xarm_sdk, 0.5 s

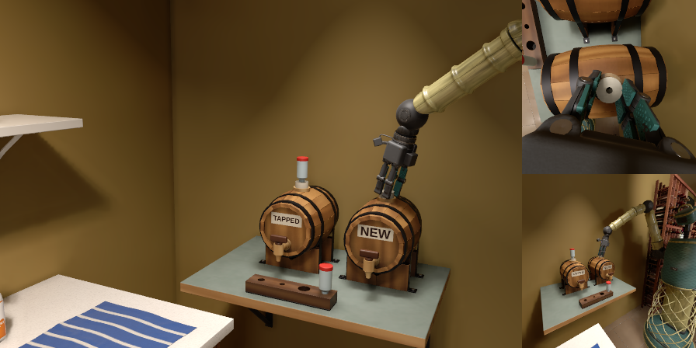R 720 -472 278, 25 -10 -96, -36 -93 0, 37. Camera 406 1015 613, 43 -88 -20, -90 -44 1
arm.set_servo_cartesian([719.6, -472.4, 277.8, 179.9, -15.6, -21.3])
arm.set_gripper_position(280)

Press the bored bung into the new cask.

arm.set_servo_cartesian([720.1, -472.0, 277.5, 179.9, -15.6, -21.3])
arm.set_gripper_position(471)
